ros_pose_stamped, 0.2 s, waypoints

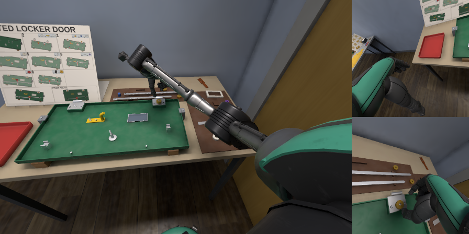R 626 -260 114, 1 -1 -100, 49 -87 2, 23, tips 15 20 124, 15 73 125, 6 44 74, -10 40 66, -22 39 59. L 399 399 260, 1 -1 -100, -94 -34 -1, 96, tips 15 12 123, 21 -106 124, 4 -106 125, -13 -107 122, -28 -104 102. Base. Head -30 40. Camera 118 -42 497, 60 -38 -70, -49 -87 5
right_pose: {position: {x: 0.6264, y: -0.2599, z: 0.1138}, orientation: {x: 0.968, y: 0.252, z: 0.005, w: 0.008}}
right_gripper: {position: 0.0231}
right_thumb: {thumb_x: 0.0146, thumb_y: 0.0204, thumb_z: 0.1242}
right_index: {index_x: 0.0154, index_y: 0.0734, index_z: 0.1254}
right_middle: {middle_x: 0.0064, middle_y: 0.0436, middle_z: 0.0740}
right_ring: {ring_x: -0.0099, ring_y: 0.0398, ring_z: 0.0661}
right_little: {little_x: -0.0216, little_y: 0.0389, little_z: 0.0594}
left_pose: {position: {x: 0.3988, y: 0.3989, z: 0.2598}, orientation: {x: -0.819, y: 0.573, z: -0.005, w: 0.000}}
left_gripper: {position: 0.0960}
left_thumb: {thumb_x: 0.0151, thumb_y: 0.0120, thumb_z: 0.1231}
left_index: {index_x: 0.0211, index_y: -0.1057, index_z: 0.1242}
left_middle: {middle_x: 0.0040, middle_y: -0.1062, middle_z: 0.1253}
left_ring: {ring_x: -0.0125, ring_y: -0.1069, ring_z: 0.1215}
left_little: {little_x: -0.0281, little_y: -0.1044, little_z: 0.1022}
base: {forward: 0.0000, left: 0.0000, turn_left: 0.000}
head: {pan: -0.518, tilt: 0.692}

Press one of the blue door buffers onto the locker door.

right_pose: {position: {x: 0.6265, y: -0.2598, z: 0.1135}, orientation: {x: 0.968, y: 0.253, z: 0.005, w: 0.008}}
right_gripper: {position: 0.0230}
right_thumb: {thumb_x: 0.0146, thumb_y: 0.0200, thumb_z: 0.1240}
right_index: {index_x: 0.0153, index_y: 0.0735, index_z: 0.1254}
right_middle: {middle_x: 0.0064, middle_y: 0.0437, middle_z: 0.0741}
right_ring: {ring_x: -0.0100, ring_y: 0.0399, ring_z: 0.0659}
right_little: {little_x: -0.0214, little_y: 0.0389, little_z: 0.0594}
left_pose: {position: {x: 0.3989, y: 0.3988, z: 0.2599}, orientation: {x: -0.819, y: 0.573, z: -0.005, w: 0.000}}
base: {forward: 0.0000, left: 0.0000, turn_left: -0.001}
head: {pan: -0.517, tilt: 0.691}
